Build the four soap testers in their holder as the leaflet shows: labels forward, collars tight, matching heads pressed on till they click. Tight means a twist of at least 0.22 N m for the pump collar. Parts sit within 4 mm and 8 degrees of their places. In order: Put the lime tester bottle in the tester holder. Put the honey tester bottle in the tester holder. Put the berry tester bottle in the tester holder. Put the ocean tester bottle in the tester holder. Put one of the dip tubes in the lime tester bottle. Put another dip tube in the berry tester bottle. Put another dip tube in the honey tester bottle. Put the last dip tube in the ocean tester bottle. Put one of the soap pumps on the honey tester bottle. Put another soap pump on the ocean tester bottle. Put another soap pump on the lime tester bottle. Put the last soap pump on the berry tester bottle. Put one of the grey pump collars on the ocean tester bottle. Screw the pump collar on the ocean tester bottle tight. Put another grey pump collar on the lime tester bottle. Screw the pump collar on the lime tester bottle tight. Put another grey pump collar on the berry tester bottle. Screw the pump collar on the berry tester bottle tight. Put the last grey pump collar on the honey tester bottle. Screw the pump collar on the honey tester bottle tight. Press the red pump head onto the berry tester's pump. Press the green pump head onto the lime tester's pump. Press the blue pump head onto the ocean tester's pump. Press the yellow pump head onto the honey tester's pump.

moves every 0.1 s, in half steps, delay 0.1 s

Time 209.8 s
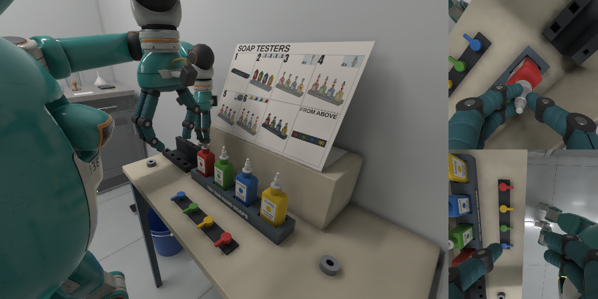C526 R474538339500600500431500428049t500467645i512532647m488532646e500469270 L484566403500600495516505599003t500511646i512491647m488490647e424499449

L500510500e503498497
L500512500
L500512500
L500512500
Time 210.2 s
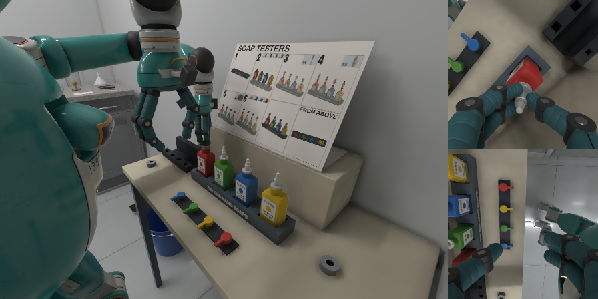C526 R474538339500600500431500428049t500467645i512532647m488532646e500469270 L484568403500600495516505599003t500511646i512491647m488490647e424499449

hold
hold
L500500500
hold
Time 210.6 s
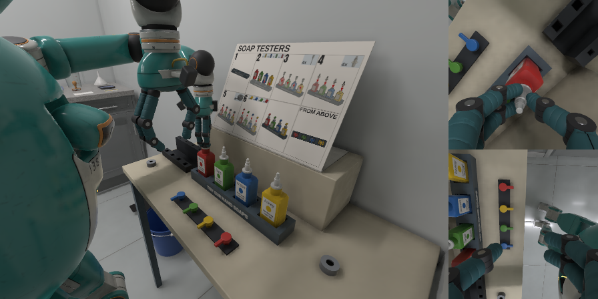C526 R474538339500600500431500428049t500467645i512532647m488532646e500469270 L484569403500600495516505599003t500511646i512491647m488490647e424500449

Lt500496499i500503499m500503499
Lt500499500i500501500m500501500
Lt500501500i500499500m500499500
L500500500499502502500t500502500i500498500m500498500
Lt500504500i500496500m500496500
L500500500500502500500t500505500i500495500m500495500
